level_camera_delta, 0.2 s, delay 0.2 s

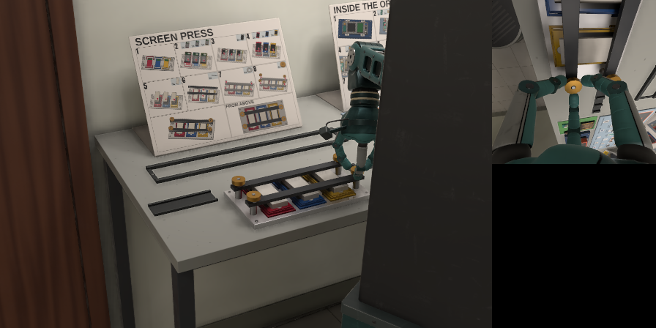R 248 673 1272, 1 98 18, 8 -18 98, 28, tips 0 -23 153, 19 11 153, -19 11 153. Base. Camera 1596, 0 46 89, 100 -1 0

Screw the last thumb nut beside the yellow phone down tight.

R500500500500500500475t500524486i471483479m530483479
